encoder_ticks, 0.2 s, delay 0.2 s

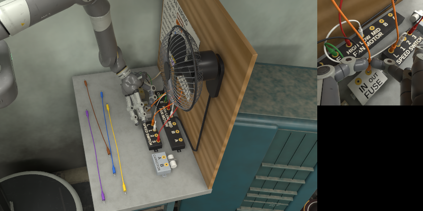R joints -15 73 6 94 95 -58 88, 665 15 64, 47 -58 -67, -78 -62 0, 3, tips 0 -16 158, 30 101 174, 0 10 162, -30 93 177. Torso joints 959. Base. Camera 222 -960 1211, 30 61 -73, 93 -37 7
1874,2877,2115,3123,3132,1383,3046,3,0,-16,158,30,101,174,0,10,162,-30,93,177,959,0,0,2048

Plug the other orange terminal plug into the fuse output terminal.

1922,2849,2153,3137,3139,1454,2960,0,0,-6,152,30,108,170,0,-7,151,-30,94,176,959,0,0,2048
